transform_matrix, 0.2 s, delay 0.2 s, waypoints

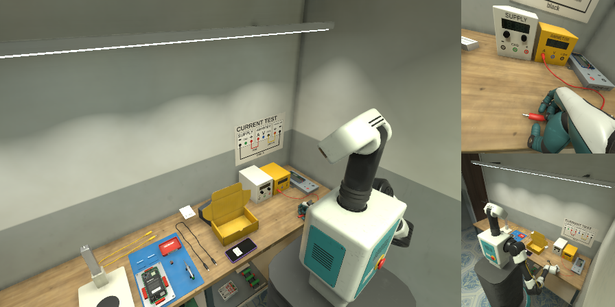R 368 -404 -4, 17 34 -93, 90 -44 0, 12, tips 18 28 106, 17 66 108, 6 44 74, -10 40 66, -21 40 59. Base. Camera -181 488 999, 70 -52 -50, -61 -79 -4
matrix: 0.411 0.896 0.167 0.368 0.830 -0.444 0.337 -0.404 0.376 0.000 -0.927 -0.004; gripper: 0.012; thumb: 0.018 0.028 0.106; index: 0.017 0.066 0.108; middle: 0.006 0.044 0.074; ring: -0.010 0.040 0.066; little: -0.021 0.040 0.059
base: 0.000 0.000 0.000

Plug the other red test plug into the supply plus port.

matrix: 0.407 0.898 0.165 0.368 0.832 -0.440 0.339 -0.404 0.377 0.000 -0.926 -0.004; gripper: 0.005; thumb: 0.018 0.033 0.106; index: 0.018 0.061 0.108; middle: 0.006 0.043 0.074
